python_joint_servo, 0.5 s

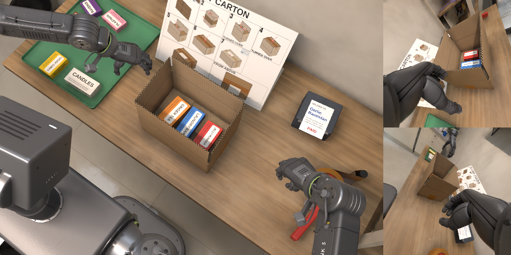R joints 58 90 -54 111 -62 67 131, 414 -346 273, 0 1 -100, 42 91 0, 12, tips 13 27 104, 18 52 105, 3 52 105, -10 52 102, -23 54 92. L joints 104 65 -111 123 86 -44 10, 452 168 227, -4 0 -100, -64 77 3, 72, tips 12 3 104, 17 -82 105, 3 -81 105, -10 -82 102, -23 -80 90. Torso joints 773. Base. Camera 108 -283 1182, 30 21 -93, 58 -82 0
right.servo_j([1.004, 1.565, -0.948, 1.934, -1.078, 1.167, 2.291])
right.gripper.move(0.012)
right.move_thumb(0.013, 0.027, 0.104)
right.move_index(0.018, 0.052, 0.105)
right.move_middle(0.003, 0.052, 0.105)
right.move_ring(-0.010, 0.052, 0.102)
right.move_little(-0.023, 0.054, 0.092)
left.servo_j([1.810, 1.126, -1.939, 2.145, 1.501, -0.772, 0.168])
left.gripper.move(0.072)
left.move_thumb(0.012, 0.003, 0.104)
left.move_index(0.017, -0.082, 0.105)
left.move_middle(0.003, -0.081, 0.105)
left.move_ring(-0.010, -0.082, 0.102)
left.move_little(-0.023, -0.080, 0.090)
torso.move(0.773)
base.move(0.000, 0.000, 0.000)

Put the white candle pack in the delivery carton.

right.servo_j([1.007, 1.563, -0.945, 1.933, -1.080, 1.172, 2.294])
right.move_index(0.018, 0.052, 0.106)
left.servo_j([1.655, 1.476, -2.055, 2.264, 0.892, -0.736, 0.732])
left.move_middle(0.003, -0.082, 0.105)
left.move_little(-0.023, -0.082, 0.089)
torso.move(0.771)
